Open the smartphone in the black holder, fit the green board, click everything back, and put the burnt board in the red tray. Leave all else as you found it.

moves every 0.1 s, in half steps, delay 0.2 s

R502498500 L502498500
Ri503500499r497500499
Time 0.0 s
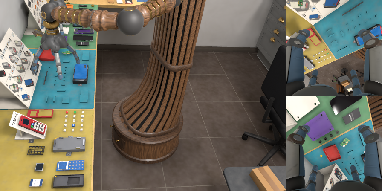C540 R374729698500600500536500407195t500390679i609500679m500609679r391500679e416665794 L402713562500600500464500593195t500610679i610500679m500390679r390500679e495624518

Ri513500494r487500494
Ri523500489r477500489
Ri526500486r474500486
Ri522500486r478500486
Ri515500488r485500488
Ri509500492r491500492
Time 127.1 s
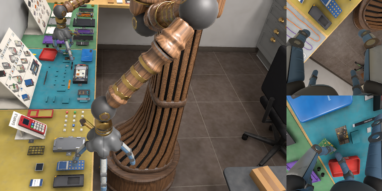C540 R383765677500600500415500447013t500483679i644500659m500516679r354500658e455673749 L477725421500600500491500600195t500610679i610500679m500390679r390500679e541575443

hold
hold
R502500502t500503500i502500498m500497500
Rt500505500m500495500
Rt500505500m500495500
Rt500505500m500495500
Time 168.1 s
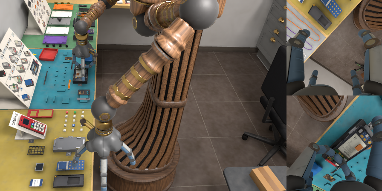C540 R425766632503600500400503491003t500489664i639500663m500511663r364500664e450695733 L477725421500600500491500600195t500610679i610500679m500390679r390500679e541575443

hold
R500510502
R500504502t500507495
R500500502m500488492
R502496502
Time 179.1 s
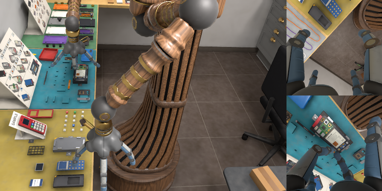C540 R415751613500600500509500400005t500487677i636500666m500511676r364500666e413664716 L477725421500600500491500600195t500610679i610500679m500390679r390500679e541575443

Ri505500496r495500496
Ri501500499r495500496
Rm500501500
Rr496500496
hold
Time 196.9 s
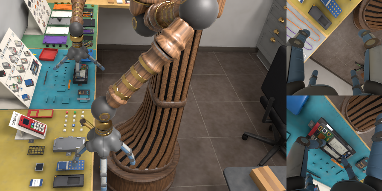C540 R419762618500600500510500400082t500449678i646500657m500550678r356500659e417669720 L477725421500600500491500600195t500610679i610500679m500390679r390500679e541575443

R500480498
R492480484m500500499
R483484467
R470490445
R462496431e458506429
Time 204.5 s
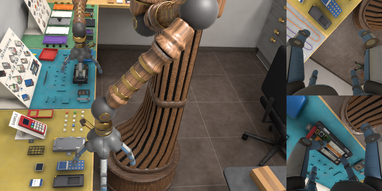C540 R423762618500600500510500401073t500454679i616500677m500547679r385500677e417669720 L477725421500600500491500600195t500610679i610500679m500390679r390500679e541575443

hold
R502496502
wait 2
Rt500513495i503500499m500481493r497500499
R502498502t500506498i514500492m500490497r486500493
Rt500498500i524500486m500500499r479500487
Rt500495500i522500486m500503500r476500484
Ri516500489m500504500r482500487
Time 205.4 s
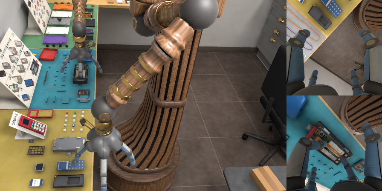C540 R423762618500600500510500401073t500454679i619500675m500547679r381500675e417669720 L477725421500600500491500600195t500610679i610500679m500390679r390500679e541575443

R500500502i509500492r488500491
Rm500502500
hold
hold
hold
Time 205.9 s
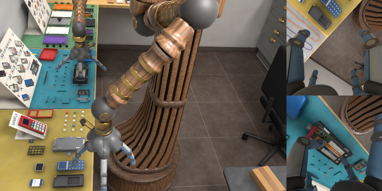C540 R423762618500600500510500401080t500449679i644500659m501549679r354500658e417669720 L477725421500600500491500600195t500610679i610500679m500390679r390500679e541575443

R502496502
R502492502m499502501
R502484502m499501500
R502478502
R502470502m500499500
R502464502
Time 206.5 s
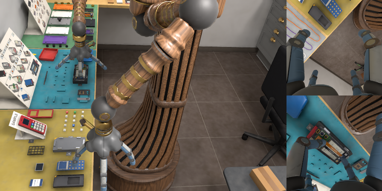C540 R423760618500600500510500401082t500449679i646500657m500551679r354500657e417668720 L477725421500600500491500600195t500610679i610500679m500390679r390500679e541575443

R502476502
hold
hold
hold
hold
R506498486t500505500m500494500
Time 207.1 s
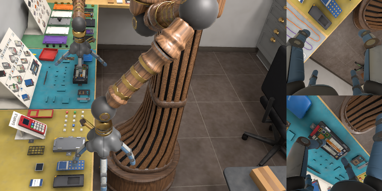C540 R423754618500600500510500401081t500449679i646500657m500550679r354500657e416665721 L477725421500600500491500600195t500610679i610500679m500390679r390500679e541575443

R509498468t500511500m500489500
R512500448t500511500m500488500
R514500430t500512500m500488500e460522425
R517500413t500512500m500487500
R521500405t500512500m500488500
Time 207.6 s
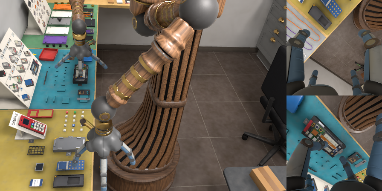C540 R425754609500600500510500401060t500460679i646500657m500540679r354500657e413669714 L477725421500600500491500600195t500610679i610500679m500390679r390500679e541575443

R521498401t500502499i500500501m500495498r501500501
R521498401t500509496i496500504m500486493r504500504
R521500401t500501500i500500501m500499499r501500500e477520391
R521500405t500508498i497500502m500490497r502500501e483516394
R517504415t500511495i496500504m500484493r504500503e491516408
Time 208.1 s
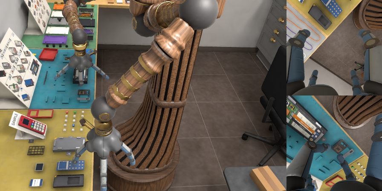C540 R430754582500600501510501401031t500473677i644500659m500524676r355500659e403677685 L477725421500600500491500600195t500610679i610500679m500390679r390500679e541575443

R516512431t500516491i492500507m500476487r505500504e498516428
R511518458t500496502i505500495m500506503r493500494e503514454
R505520480t500489507i506500494m500517509r491500493e503512480
R502514494i507500494r490500492
Ri504500497
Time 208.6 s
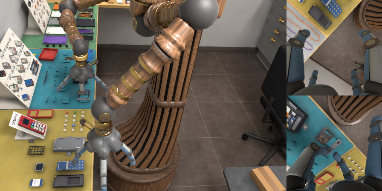C540 R433757563500600501510501401010t500482674i640500662m500512671r362500664e401681662 L477725420500600500491500600195t500610679i610500679m500390679r390500679e541575443

Rr498500498
Rt500501499r498500498
Rt500506500m500498500r498500498
Rm500492500
Rm500490500
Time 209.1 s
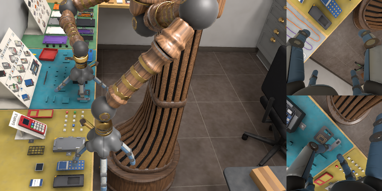C540 R433759563500600500510500401032t500474679i646500658m500526679r356500660e401682662 L477725421500600500491500600195t500610679i610500679m500390679r390500679e541575443

Rt500506500m500495500
Rt500502499m500499499
Rt500507497i499500501m500492496r499500499
Rt500501500i500500499m500498500r497500497
Rt500505498i499500500m500493497r498500498
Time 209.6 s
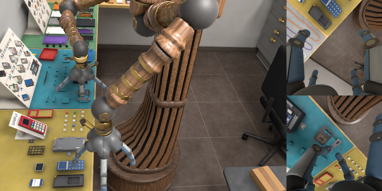C540 R433759563500600500510500401017t500482679i646500658m500519678r357500660e401682662 L477725421500600500491500600195t500610679i610500679m500390679r390500679e541575443

Rt500510495i497500503m500487492r501500501
Rt500515491i495500504m500480487r505500504
Rt500497501i505500495m500503502r496500497
Rt500494503i502500498r498500498
Rt500495503i498500501m500506504r501500500
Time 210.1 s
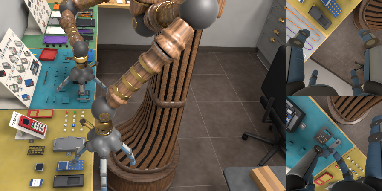C540 R433759563500600500510500401000t500492674i639500664m500507672r360500663e401682662 L477725421500600500491500600195t500610679i610500679m500390679r390500679e541575443

Rt500500501i493500505m500501501r505500504
Rt500505497i492500506m500493496r508500506
Rt500497501i507500494m500504502r494500495
Rt500496502i509500493
Ri509500493m500507504
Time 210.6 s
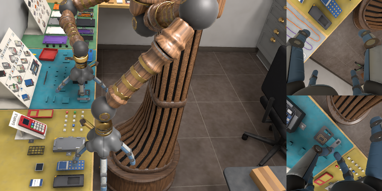C540 R433759563500600500510500401003t500488677i636500665m500511676r362500664e401682662 L477725421500600500491500600195t500610679i610500679m500390679r390500679e541575443

Ri504500497
hold
hold
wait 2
R502510504500502500500
R504522504
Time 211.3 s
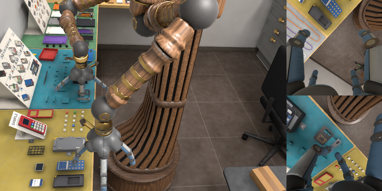C540 R433759563500600500510500401013t500484679i646500657m500516679r355500658e401682662 L477725421500600500491500600195t500610679i610500679m500390679r390500679e541575443

R504530504
R502532504
R500528502
R502518502
R502508502
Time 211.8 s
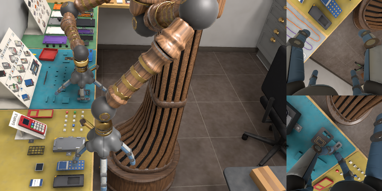C540 R434765563500600500509500400013t500484679i646500658m500516679r355500658e403685662 L477725421500600500491500600195t500610679i610500679m500390679r390500679e541575443

R502502502
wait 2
Rt500504500m500496500
hold
Rt500505500m500495500
Rt500505500m500495500
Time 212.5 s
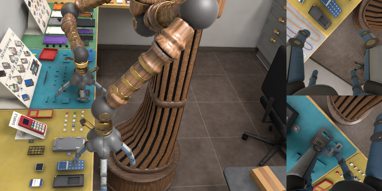C540 R434767563500600500509500400012t500484679i646500658m500516679r355500658e403686662 L477725421500600500491500600195t500610679i610500679m500390679r390500679e541575443

Rt500505500m500494500
Rt500505500m500494499
Rt500503498m500495497
Rt500508495i497500502m500488492r504500504
Rt500513491i493500506m500480487r508500506
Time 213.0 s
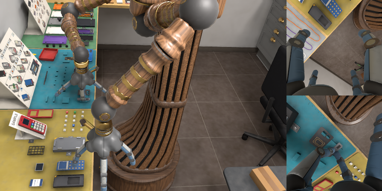C540 R434767563500600500510500400002t500490680i646500658m500512680r355500658e403686662 L477725421500600500491500600195t500610679i610500679m500390679r390500679e541575443

R500500504t500515490i492500506m500477485
R500496504i492500506r508500506
R502492504i492500506r508500506
R502484502i492500505r508500505
R502476502i492500505r508500505
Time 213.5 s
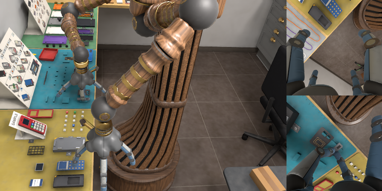C540 R434767563500600500509500400002t500491679i638500664m500512680r363500664e403686663 L477725421500600500491500600195t500610679i610500679m500390679r390500679e541575443

R502468506i492500505r508500505e490482500
R498462514i492500505r508500505e488478508
R491462532i492500505r509500505e491478530
R486472560i491500504r508500504e498480560
R481484583e505480584
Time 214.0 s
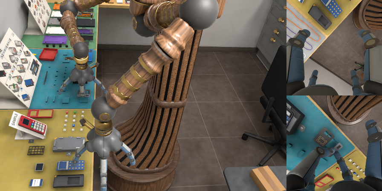C540 R433760564500600500509500400002t500491679i626500672m500512680r375500672e401682664 L477725421500600500491500600195t500610679i610500679m500390679r390500679e541575443

R477492595i495500502r504500502e511480596
R477498597e515478600
R477500597e521476597
R479500589e523474589
R480498577
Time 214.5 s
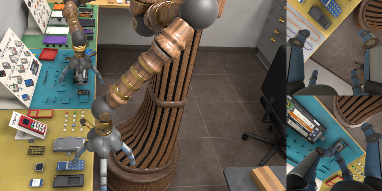C540 R427756586500600499510499400002t500491679i617500676m500512680r383500677e403677687 L477725421500600500491500600195t500610679i610500679m500390679r390500679e541575443

R486498560
R491500544
R495500526
R498498512
hold
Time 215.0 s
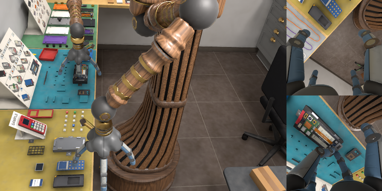C540 R422756605500600500510500400002t500491679i616500676m500512680r384500677e410671707 L477725421500600500491500600195t500610679i610500679m500390679r390500679e541575443

hold
hold
hold
R502510502
R502522504
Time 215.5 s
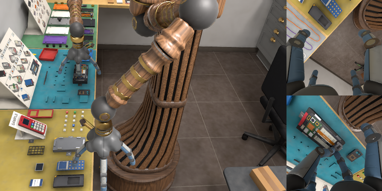C540 R422756606500600500509500400002t500491679i616500676m500512680r384500677e410670708 L477725421500600500491500600195t500610679i610500679m500390679r390500679e541575443

R502524504
R500520504
R500512502
R502508502
R502508502
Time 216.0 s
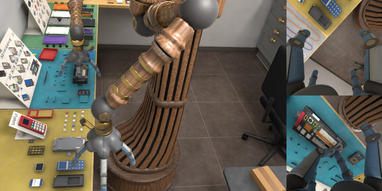C540 R422761606500600500509500400002t500491679i616500677m500512680r384500677e411673708 L477725421500600500491500600195t500610679i610500679m500390679r390500679e541575443

R502512502
R502516502
R500518502
hold
hold
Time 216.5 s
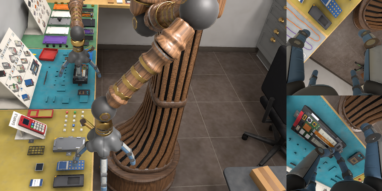C540 R422762606500600500509500400002t500490679i616500677m500512679r384500677e411673708 L477725421500600500491500600195t500610679i610500679m500390679r390500679e541575443

R500512504
R500506504
R500502504
R502498504
hold
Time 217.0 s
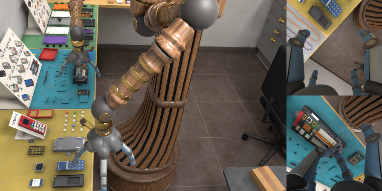C540 R422762606500600500509500400002t500490679i616500677m500511679r384500677e411673708 L477725421500600500491500600195t500610679i610500679m500390679r390500679e541575443

R500496504
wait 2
R502498504t500513492i502500499m500480487r498500499
Rt500506496i513500493m500489493r486500492
R500500504t500497499i521500488m500500498r476500485
Rt500494500i523500486m500504499r478500486
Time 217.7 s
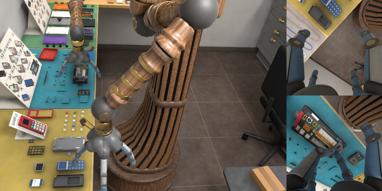C540 R422762606500600500509500400002t500490679i617500676m500512679r383500677e411673708 L477725421500600500491500600195t500610679i610500679m500390679r390500679e541575443

Ri519500487m500504500r485500489
R502498502m500504500r491500493
Rm500502500r494500495
Ri502500498r496500497
hold
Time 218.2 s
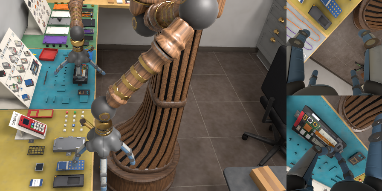C540 R422762606500600500509500400012t500484679i644500659m500516679r357500660e411673708 L477725421500600500491500600195t500610679i610500679m500390679r390500679e541575443

hold
R502496502i503500497
R502490502
R502484502
R502480500
R506482486
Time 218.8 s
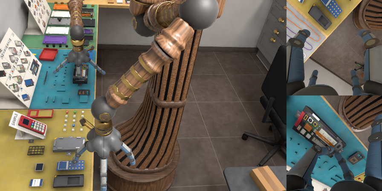C540 R422760606500600500510500400013t500484679i644500660m500516678r354500658e411673708 L477725421500600500491500600195t500610679i610500679m500390679r390500679e541575443

R513488470e481502465
R521494451e474510445
R524496437
R526498427
R528500425
